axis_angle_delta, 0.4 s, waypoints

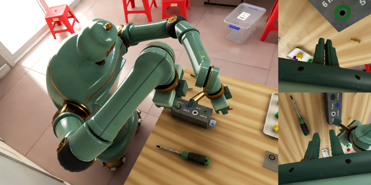R 597 -121 268, 11 22 -97, -2 97 22, 22. L 737 7 61, 36 6 -93, -43 90 -11, 4. Camera 712 -437 781, -37 48 -79, 91 37 -19

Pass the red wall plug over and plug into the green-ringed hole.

right position: 3.7 2.6 -2.6; rotation: 0.39 -0.77 0.51 2.7
left position: -2.0 -0.5 2.5; rotation: 0.08 -0.74 -0.67 28.3; gripper: 0.0
